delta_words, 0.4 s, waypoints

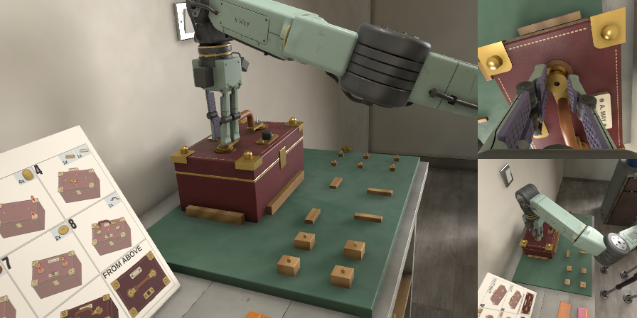R -53 242 839, -1 100 0, -75 0 66, 24. Camera 1223, -3 34 94, 100 8 0

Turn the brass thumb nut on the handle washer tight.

R right 1 cw 45 close 7
